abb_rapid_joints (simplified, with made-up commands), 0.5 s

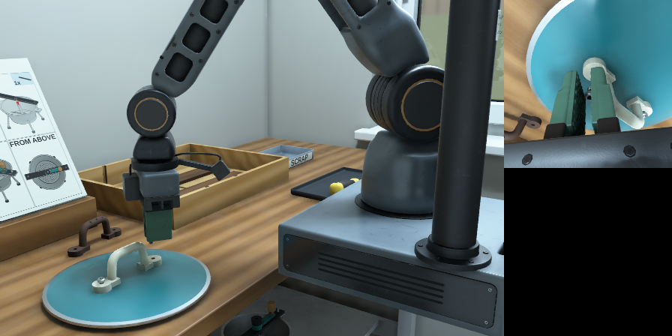R joints -42 28 119 -1 32 167, 357 264 72, 2 0 -100, -83 56 -1, 10. Torso joints 519. Base. Camera -207 797 368, 56 -79 -25, -81 -58 -1
MoveAbsJ [-41.9,28.2,118.7,-1.1,32.1,166.8], v10, fine, tool0;
g_MoveTo 10.0;
Set_torso [519.2];
Set_base [0.0,0.0,0.0];

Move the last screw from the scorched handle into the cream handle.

MoveAbsJ [-42.2,29.5,118.7,-0.8,30.8,166.9], v20, fine, tool0;
g_MoveTo 7.2;
